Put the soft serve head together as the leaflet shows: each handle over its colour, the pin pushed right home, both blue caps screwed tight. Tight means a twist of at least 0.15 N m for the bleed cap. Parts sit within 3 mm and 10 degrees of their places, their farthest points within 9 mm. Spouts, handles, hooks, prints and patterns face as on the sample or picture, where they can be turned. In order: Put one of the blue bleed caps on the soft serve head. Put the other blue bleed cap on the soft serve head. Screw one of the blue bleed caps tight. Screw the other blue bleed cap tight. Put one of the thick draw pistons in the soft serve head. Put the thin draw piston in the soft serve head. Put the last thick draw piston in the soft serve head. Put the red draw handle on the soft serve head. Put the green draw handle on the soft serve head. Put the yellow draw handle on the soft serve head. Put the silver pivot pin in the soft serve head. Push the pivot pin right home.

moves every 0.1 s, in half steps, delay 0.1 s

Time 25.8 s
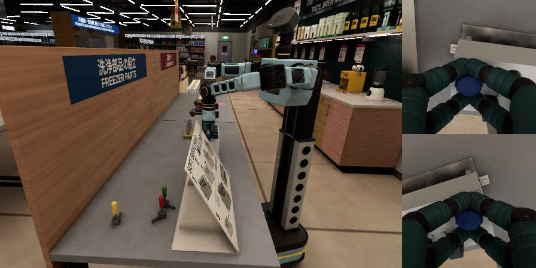C521 R512601561500600499545501589000t519496629i519505630m481505630r481496630e524531636 L509601513500600500504500600000t519503629i519494630m481496629r481505630e567525466

R502496501500650500500 L504498501500652500500
R502498501500650500500 L504498501500652500500
R502496501500652500500 L504498501500652500500
R504496501500652500500 L502498501500654500500
R504496501500650500500 L502498501500654500500t500475483
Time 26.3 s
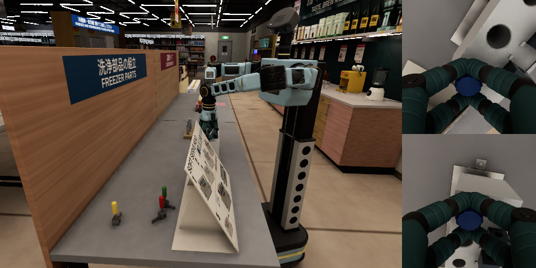C521 R512601561500600500600500501000t519496629i519505630m481505630r481496630e524531636 L509601513500600500591500541000t519503629i519494630m481496629r481505630e568526466

R504496501500650500500 L502498501500652500500
R502496501498650499500e499500497 L504498501499644502500e497502501
R502496501498650499500 L504498501499604502500
R502496501498642499500
R502496501500602500500 L504498501500520500500
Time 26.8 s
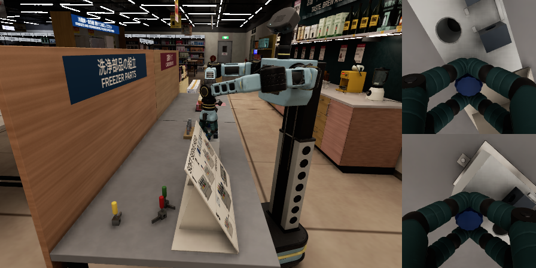C521 R512601561500600500548500412000t519496630i519505630m481505630r481496630e524532636 L509601513499600500586501448000t519503629i519494630m481496629r481505630e568527466

R502496501500556500500
hold
hold
hold
hold
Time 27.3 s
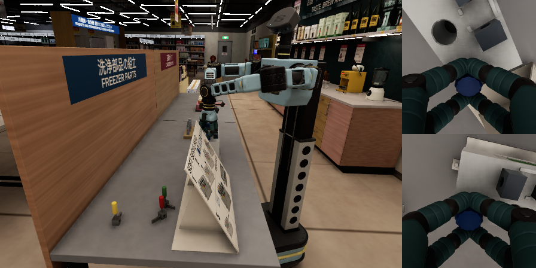C521 R512601561500600500515500401000t519496630i519505630m481505630r481496630e524532636 L509601513500600500583500445000t519503629i519494630m481496629r481505630e568527466

R504496501500492500500t500523485i500466473m500466473r500534472 L504498501500494500500t499478485i500535472m500533473r500466472
R504496501500484500500t500511493i500480487m500481487r500519487 L504498501500486500500t499490494i500521487m500519488r500480487
R502496501500472500500t499495500i500501499m500501499r500498499 L504498501500472500500t500506501i500500499m500498500r500501499
R502496501500458500500t499490501i500509501m500509501r500490501 L504498501500456500500t500511502i500491501m500490502r500510501
R504496501500424500500 L504498501500422500500
R504498501500388500500t500493502i500509502m500507502r500492501 L502498501500388500500i500491501m500492501r500508501
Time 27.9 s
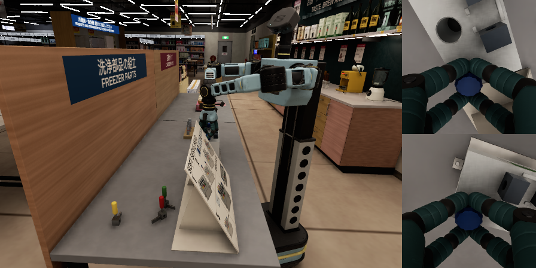C521 R512601561500600500528500404000t519491630i519508630m481508630r481492630e524532636 L510601513500600500590500456000t519509630i519493630m481493630r481507630e568527466

R502500501500364500500t500497501i500504501 L500500500500364500500i500495501m500494501e496498505
R502500501500354500500t500499500r500498500e498492493 L500500500500354500500i500499500m500498500r500501500
R502500501499350502500m500501500 L502500501500350500500
R502498501499348502500 L504498501500350500500
R502498501499348502500 L504498501500350500500e496494505
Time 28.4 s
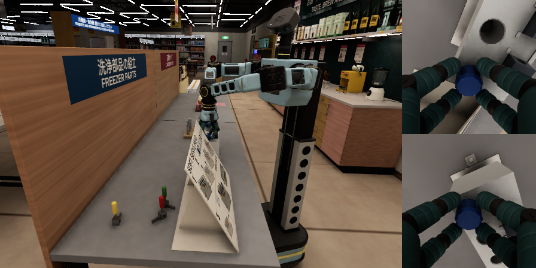C521 R512601561500600500593500464014t519485631i519515631m481515631r481485631e524531636 L509601513500600500589500545013t519514631i519485631m481485631r481515631e567527466

R502498501502350501500 L504498501500350500500
R502500501502350501500 L502498501500350500500
R502500501500350500500 L502498501499350502500
R502500501500350500500 L502498501499350502500
R502498501499350502500 L502498501500350500500e499490504
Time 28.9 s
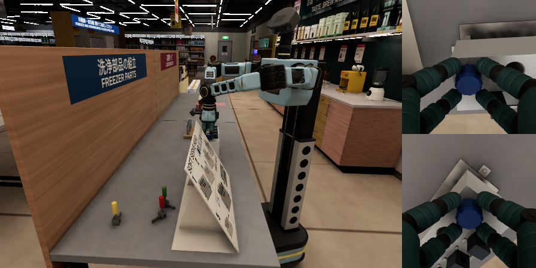C521 R512601561500600500575500566014t519485631i519515631m481515631r481485631e524531635 L510601513500600500501500600013t519514631i519485631m481485631r481515631e567526466

R503498503499348502500e499492502 L502498501500348500500
R503498503499348502500 L502498501500348500500
R502498501500348500500 L502498501500348500500
R502498501500350500500 L502500501500350500500
R502498501500350500500 L502500501500350500500
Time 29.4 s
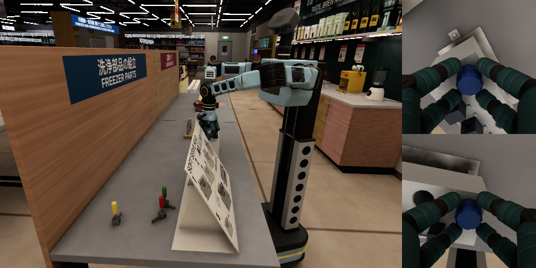C521 R512601561500600500475500597014t519485631i519515631m481515631r481485631e524530636 L510601513500600500412500547013t519514631i519485631m481485631r481515631e567524467

R502500501500350500500 L502500501500350500500
R502500501500350500500 L502498501500350500500
R502498501500350500500 L504498501500350500500e495490507
R502498501499348502500 L502498501500350500500
R502498501499348502500e499494497 L502498501500350500500
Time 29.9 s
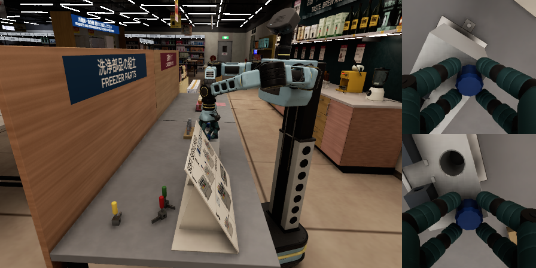C521 R512601561500600500403500523014t519485631i519515631m481515631r481485631e524530636 L509601513500600500417500444013t519514631i519485631m481485631r481515631e567523467

R502500501500348500500 L502498501500350500500
R502498501500350500500 L502500501500348500500
R502500501502350501500 L502500501500348500500
R502500501500358500500 L502498501500356500500
R504500501500398500500 L504498501500398500500
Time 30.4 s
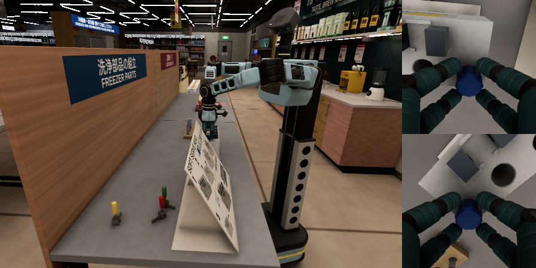C521 R512601561500600499435499424014t519485631i519515631m481515631r481485631e524529636 L509601513500600500512500401013t519514631i519485631m481485631r481515631e567521468

R504498501500444500500
L504498499500480500500
R502498501 L503498499
hold
hold
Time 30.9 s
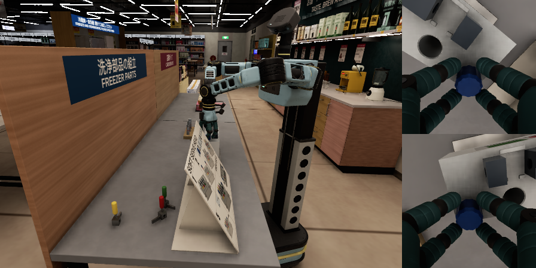C521 R512601561500600500475500403014t519485631i519515631m481515631r481485631e524529636 L510601513500600500554500416013t519514631i519485631m481485631r481515631e567520468

R502500501500508500500t500504500i500494500m500495500r500505500 L502500501500508500500t500495500i500504500m500505500r500495500
R502500501500514500500 L502500501500516500500
R502498501500524500500t500504500i500494500m500495500r500505500 L502500501500524500500t500495500i500504500m500505500
R502498501500536500500t500504500i500494500m500495500r500505500 L504498501500536500500t500495500i500504500m500505500r500495500
R502498501500572500500t500504500i500494500m500495500r500505500e499496497 L504498501500570500500t500495500i500504500m500505500r500495500
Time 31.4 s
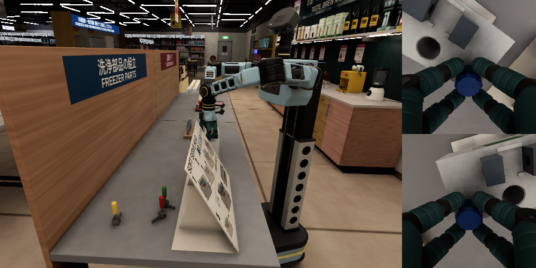C521 R512601561500600500469500405005t519489631i519510631m481511631r481489631e524530636 L509601513500600500548500412005t519510631i519488631m481489631r481511631e567521468

R502500501500608500500t500504500m500495500r500505500 L504498501500608500500t500496500i500504500m500500499r500495500
R502500501500636500500t500505498i500491496m500491496r500508497 L502500501500636500500i500504500m500499500r500495500
R504500501500648500500t500517491i500475484m500474484r500525485 L504500501500648500500i500505500r500499500
R504500501500652500500t500526483i500462470m500462470r500537471 L503500503500650500500t500489494i500516492m500518492r500483491e500506500
R504498501500652500500t500528481i500460465m500460466r500539466 L503500503500652500500t500478486i500531479m500533479r500468478
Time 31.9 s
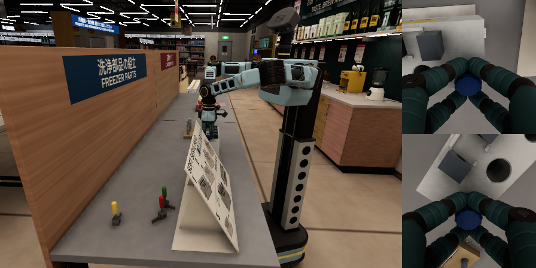C521 R512601561500600500413500452000t519493630i519504631m481506631r481494631e524529635 L509601512500600500476500403000t519506632i519492632m481490631r481507632e567522467

R504498501499652502500e499498497 L504500501500652500500t499472479i500539466m500540467r500460465
R504498501499652502500r500538467 L504498499500652500500t499474481i500537468r500463467
R504498499500652500500 L504496499500652500500t499475482m500536469
R503498499498652499500 L504498501500652500500
R503498499500652500500 L504498501500652500500e500506500
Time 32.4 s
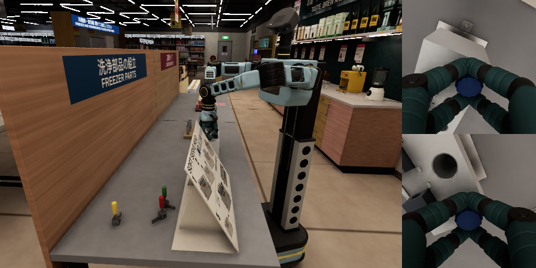C521 R512601561500600500417500556000t519494629i519504631m481505630r481495630e524530636 L509601513500600500403500477000t519502629i519495630m481496629r481504630e567524467

R503496499500652500500 L504498501501650503500
R503498499500652500500 L504498501500650500500i500538467
R502498501500652500500e500500500 L504498501500652500500
R502498501500652500500 L502498501500652500500
R503498499500652500500 L504498499500652500500
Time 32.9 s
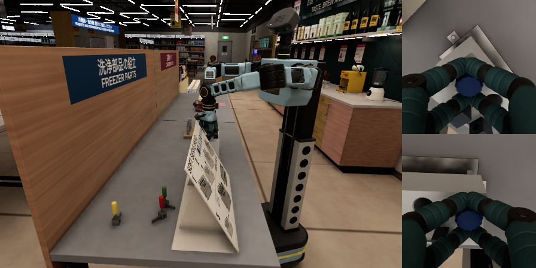C521 R512601561500600500512500599000t519494629i519504631m481505630r481495630e524531636 L509601513500600500435500576000t520502629i519493631m481496629r481505631e567525467

R503498499500652500500 L504498499500652500500
R503498499500652500500 L504498501500652500500e499500502
R502498501500652500500e500500500 L504498501502652501500
R502496501500652500500 L502498501502652501500
R502496501500652500500 L502498501500652500500
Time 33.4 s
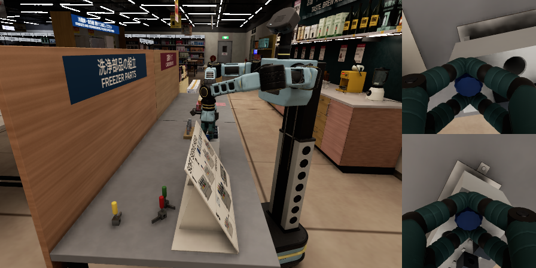C521 R512601561500600499594500534000t519494629i519504631m481505630r481495630e524532636 L509601513500600500538500593000t520502629i519493631m481496629r481505630e567526466

R502498501500652500500 L502498501499652502500
R502498501500652500500 L504498501500652500500
R502498501500652500500e498500493 L504500501500652500500
R502498501500652500500 L504500501500650500500e500508500
R502496501500644500500 L504498501500642500500
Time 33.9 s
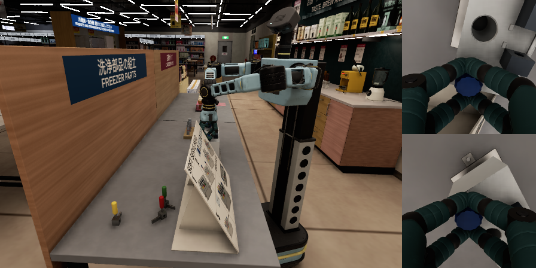C521 R512601561500600500573500432000t519494629i519504631m481505630r481495630e524532636 L509601513500600500600500509000t520502629i519493631m481496629r481505630e567527466

R502496501500604500500 L504498501500602500500
L504498501500556500500
hold
Rt500522487i500466474m500467475r500533475
R502496501498502499500t500519489i500470478m500470479r500529480
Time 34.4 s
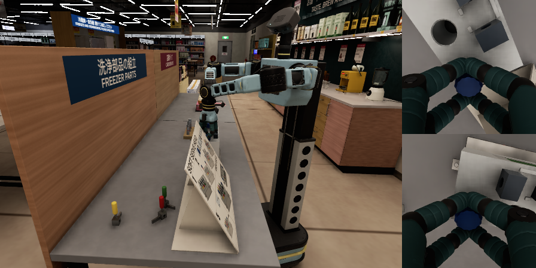C521 R512601561500600500515500401000t519494629i519504631m481505630r481495630e524531636 L509601513500600500584500445000t520502629i519493631m481496629r481505630e568527466

hold
hold
R504498501500492500500t499517490i500473481m500473482r500526482 L504498501500494500500t499478485i500536471m500533473r500464471
R504498501500484500500t499507496i500487491m500487492r500513492 L504498501500484500500t499491494i500522486m500518488r500479486
R504498501500472500500t500496500i500504499m500503499r500497499 L504498501500472500500t499507501i500501498m500497499r500501498
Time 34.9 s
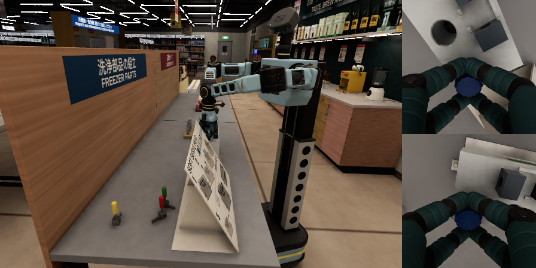C521 R512601561500600499515499401000t519494630i519504631m481505630r481495630e524531636 L509601513500600500583500445000t520502629i519493631m481496629r481505631e568527466

R502496501500458500500t500491502i500511501m500510501r500491501 L504498501500456500500t499513502i500493500m500490501r500510500
R502496501499424502500t500492502 L504498501500422500500m500490502r500509501
R502498501499388502500i500509501m500508501r500492501 L502498501500388500500t499509502i500491502e496496505
R502500501501364503500i500504500m500504500r500496500 L502500501500364500500t500503501i500494501m500494502
R501500503502352501500i500501500m500501500 L500500500500354500500i500498500m500498500
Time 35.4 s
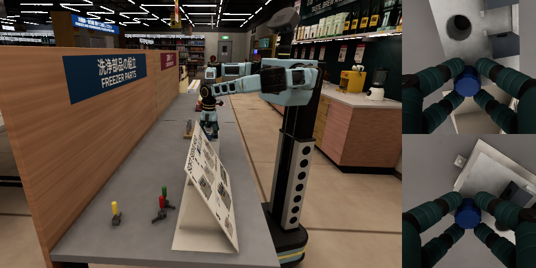C521 R512601561500600499553499415012t519486631i519514631m481514631r481486631e524531636 L510601513500600500599500483011t519515631i519487631m481487631r481513631e568527466

R502500501502350501500 L502500501500350500500t500499500
R504498501500350500500 L502498501500350500500
R504498501500350500500 L504498501500350500500e496496505
R504498501500348500500r500501500 L504498501500350500500
R502500501499348502500 L502498501500348500500
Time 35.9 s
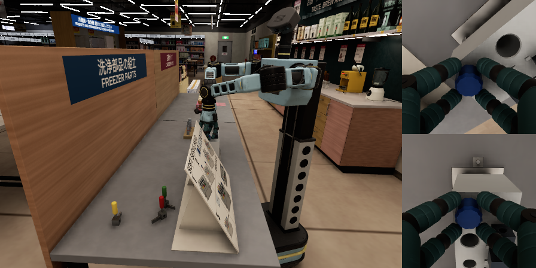C521 R512601561500600499600500506014t519485631i519515631m481515631r481485631e524531636 L510602513500600500562500578013t518515631i519485631m481485631r481514631e567527466

R502498501499348502500e498494493 L502498501500348500500
R502498501499350502500 L502498501500348500500e496494505
R502498501501350503500 L502498501500350500500
R502500501500350500500 L502498501500350500500
R502500501500348500500 L502500501500350500500
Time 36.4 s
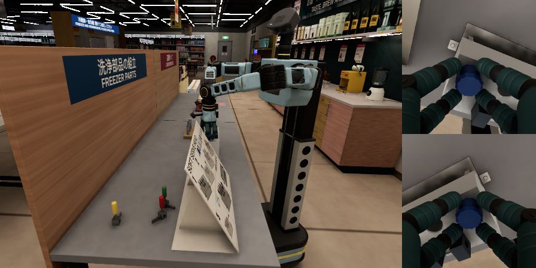C521 R512601561500600500540500592014t519485631i519515631m481515631r481486631e524530636 L510601513500600500459500591013t518515631i519485631m481485631r481514631e567525466

R502500501500348500500 L502500501500350500500e495490507
R502498501499348502500 L502500501500350500500
R502498501499350502500 L504498501500348500500
R501498503500350500500 L504498501500348500500
R502498501500350500500 L504498501500348500500
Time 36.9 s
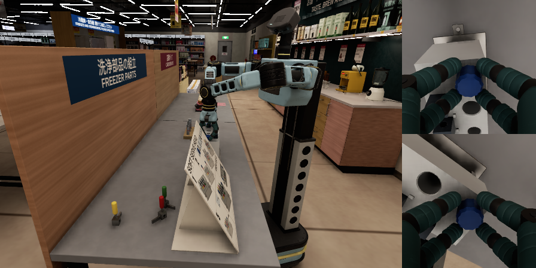C521 R512601561500600500437500578014t519485631i519515631m481515631r481486631e524530636 L509602513500600500400500506013t518515631i519485631m481485631r481514631e567524467

R502500501500350500500e499494497 L502498501500350500500
R502500501500348500500 L502498501500350500500
R502498501500348500500 L502498501500350500500
R502498501500348500500 L502498501500350500500
R502498501499350502500 L502498501500350500500e495494507
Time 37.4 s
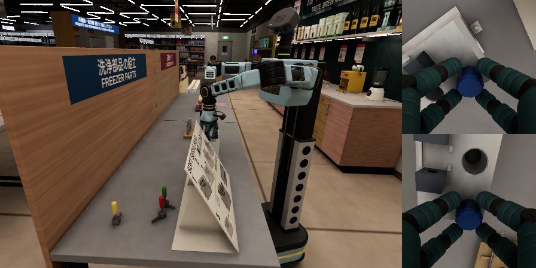C521 R512601561500600500402500480014t519485631i519515631m481515631r481486631e524529635 L510601513499600500449500414013t518515631i519485631m481485631r481515631e567523467

R502500501499350502500 L502500501502348501500
R503500503499358502500 L502500501502356501500
R504500501502398501500 L502500501502398501500
R502498501502444501500 L502498501500444500500
hold
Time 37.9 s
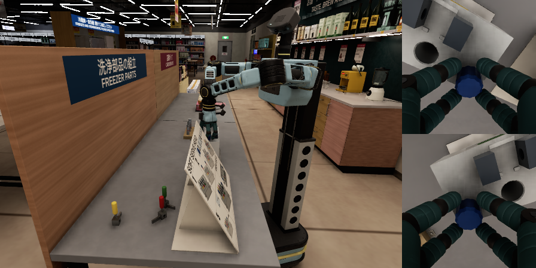C521 R512601561500600499466499406014t519485631i519515631m481515631r481486631e524529636 L510602513499600500547500412013t518515631i519485631m481485631r481514631e567521468

R502498501
hold
hold
hold
R502500501500508500500t500505500i500495500m500495500r500504500 L503498499500508500500t500494500i500504500m500504500r500495500
R502500501500514500500 L503498499500516500500
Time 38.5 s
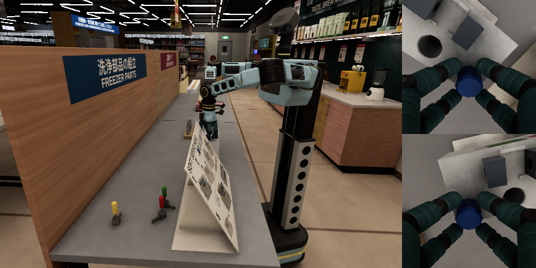C521 R512601561500600500475500403013t519485631i519515631m481515631r481486631e524529635 L509601513500600500555500416013t518514631i519485631m481485631r481514631e567521468

R502500501500524500500t500506500i500495500m500495500 L502500501500524500500t500494500r500495500
R502498501500536500500t500506500i500495500m500495500r500504501 L502500501500536500500t500494500i500504501m500504501r500495500e496500505
R502498501500572500500t500506500i500495500m500495500r500504501e499498497 L502500501500570500500i500504501m500504501r500495500
R502500501498608499500i500495500m500495500r500505500 L502498501500608500500i500505500m500504500r500495500
R502500501498636499500t500506497i500491496m500491496r500508496 L504500501500636500500m500501499r500498499
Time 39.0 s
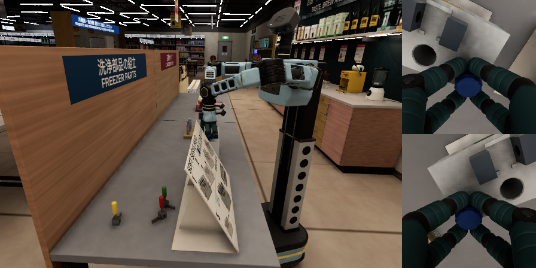C521 R512601561500600500447500415000t519493632i519508632m481508632r481491632e524530635 L510601512500600500528500404000t519506632i519491632m481491631r481508632e567521468

R502500501500646500500t500517490i500476485m500475485r500524485 L504500501500648500500t500488494i500517491m500517492r500483491
R502500501500650500500t500526482i500464471m500463471r500536472 L504500501500652500500t500478486i500532478m500531479r500468478
R504498501500652500500t499529479i500460466m500461466r500538468e499498497 L504498501500652500500t500471479i500540466m500539468r500460466
R504498501499652502500i500461467 L504498501499652502500
R504498501500652500500m500462468 L504498501499652502500e497504503
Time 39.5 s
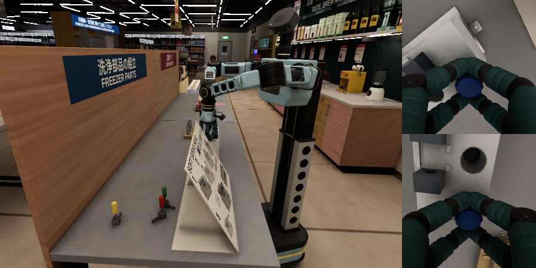C521 R512601561500600500400500504000t519496630i519505630m481504630r481495630e524530636 L509602513500600500429500429000t519503630i519493631m481496629r481505630e567523467

R502498501500652500500 L504498501499652502500
R502498501500652500500 L504498501500652500500
R502498501500652500500 L504498501500652500500
R502498501500652500500 L502498501500652500500
R502498501500652500500e500502500 L502498501499652502500
